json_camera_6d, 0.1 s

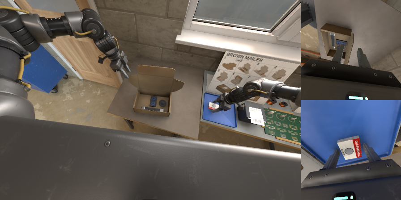R 468 48 772, -19 39 90, -37 82 -43, 73. L -142 -163 646, 30 48 82, 14 -88 46, 39. Base. Camera 726, 0 -47 -89
{"right": {"position": [0.468, 0.048, 0.772], "rotation": [0.909, 0.416, 0.013, -0.371, 0.823, -0.431], "gripper": 0.073}, "left": {"position": [-0.142, -0.163, 0.646], "rotation": [-0.941, 0.021, 0.337, 0.145, -0.876, 0.460], "gripper": 0.039}, "base": [0.000, 0.000, 0.000]}

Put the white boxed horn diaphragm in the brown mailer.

{"right": {"position": [0.468, 0.048, 0.773], "rotation": [0.909, 0.416, 0.012, -0.371, 0.823, -0.430], "gripper": 0.033}, "left": {"position": [-0.142, -0.163, 0.646], "rotation": [-0.941, 0.021, 0.337, 0.145, -0.876, 0.460], "gripper": 0.039}, "base": [0.000, 0.000, 0.000]}
